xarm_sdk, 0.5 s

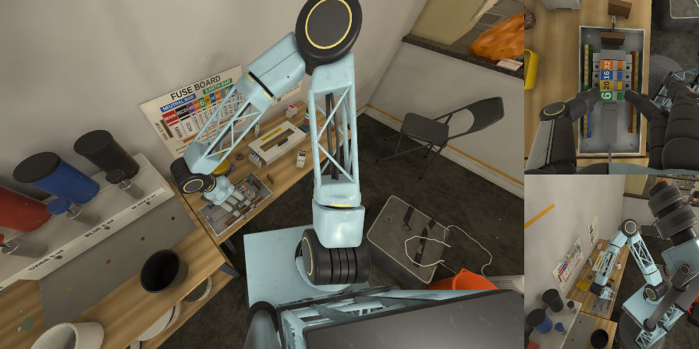R 366 264 82, 19 -36 -91, -86 -52 2, 37, tips 0 -30 175, 30 95 176, 0 30 178, -30 99 175. Camera 10 193 756, 55 -8 -83, -15 -99 0
arm.set_servo_cartesian([366.0, 263.8, 82.4, 178.6, -23.8, -58.4])
arm.set_gripper_position(208)
arm.move_thumb(0.0, -30.2, 175.2)
arm.move_index(30.3, 95.1, 175.9)
arm.move_middle(0.0, 30.4, 177.8)
arm.move_ring(-30.3, 99.2, 175.0)

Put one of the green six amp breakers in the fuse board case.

arm.set_servo_cartesian([366.4, 260.3, 65.0, 178.4, -23.7, -58.4])
arm.set_gripper_position(125)
arm.move_thumb(0.0, 5.7, 158.4)
arm.move_index(30.3, 95.0, 176.0)
arm.move_middle(0.0, -26.1, 144.9)
arm.move_ring(-30.3, 99.9, 174.4)
